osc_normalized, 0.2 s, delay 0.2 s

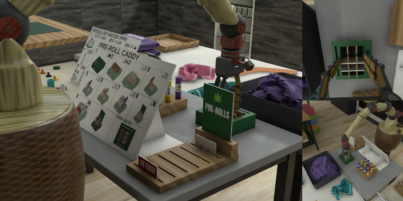R 744 110 69, 0 0 -100, -97 -23 0, 80. Base. Camera -61 -1024 598, 39 85 -35, 91 -42 0

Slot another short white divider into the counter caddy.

[0.000, 0.000, 0.000, 0.000, 0.000, 0.000, -0.39, 0.000, 0.000, 0.000]
